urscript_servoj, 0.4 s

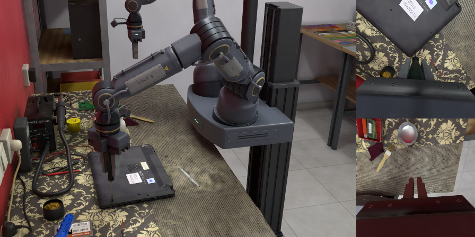R joints 0 3 -23 111 -20 60 -13, 341 -377 233, 0 0 -100, 0 -100 0, 8. L joints 35 42 25 76 -41 64 -134, 527 403 125, 0 0 -100, -69 72 0, 26. Torso joints 497. Base. Camera 588 1452 747, -22 -89 -41, -97 23 1
servoj([-0.0041, 0.0523, -0.3972, 1.9438, -0.3488, 1.0401, -0.2343]) # right
rq_move(237) # right
servoj([0.6134, 0.7416, 0.4381, 1.3342, -0.7098, 1.1177, -2.3467]) # left
rq_move(194) # left
set_torso([0.497])
set_base([0.000, 0.000, 0.0000])

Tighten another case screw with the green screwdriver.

servoj([-0.0048, 0.0522, -0.3967, 1.9429, -0.3493, 1.0410, -0.2332]) # right
rq_move(235) # right
servoj([0.6468, 0.7554, 0.4870, 1.3375, -0.7489, 1.1261, -2.6259]) # left
rq_move(255) # left
